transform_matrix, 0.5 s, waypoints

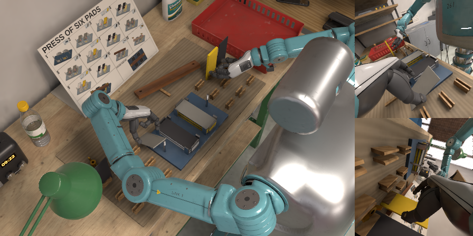R 476 -258 990, 88 0 -47, 0 100 0, 38, tips 16 10 124, 15 83 125, 6 43 74. L 489 123 992, -38 5 -92, 16 99 -2, 40, tips 15 -9 125, 15 -84 125, 7 -44 74. Base. Camera -11 597 2107, 35 -43 -83, -79 -62 0
right matrix: -0.472 0.002 0.882 0.476 0.000 1.000 -0.002 -0.258 -0.882 -0.001 -0.472 0.990; gripper: 0.038; thumb: 0.016 0.010 0.124; index: 0.015 0.083 0.125; middle: 0.006 0.043 0.074
left matrix: -0.911 0.164 -0.378 0.489 0.158 0.986 0.047 0.123 0.381 -0.017 -0.924 0.992; gripper: 0.040; thumb: 0.015 -0.009 0.125; index: 0.015 -0.084 0.125; middle: 0.007 -0.044 0.074
base: 0.000 0.000 0.000

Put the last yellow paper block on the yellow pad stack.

right matrix: -0.472 0.002 0.881 0.476 -0.002 1.000 -0.003 -0.258 -0.881 -0.003 -0.472 0.990; thumb: 0.016 0.009 0.124
left matrix: -0.911 0.164 -0.378 0.484 0.158 0.986 0.047 0.122 0.381 -0.017 -0.924 0.964; thumb: 0.015 -0.010 0.124; middle: 0.007 -0.044 0.073
